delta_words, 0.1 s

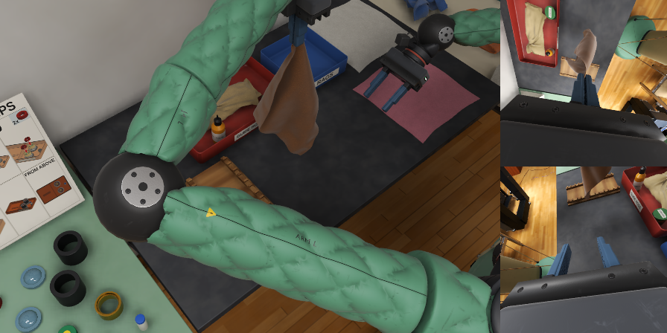R 312 925 877, -64 57 -51, -62 0 78, 50. L 90 658 789, 0 100 0, 63 0 -78, 2. Base. Camera 1091, 0 81 59, 100 0 0

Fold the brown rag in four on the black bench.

R right 0 tipaway 0 L right 1 tipaway 0 close 2 B500500500
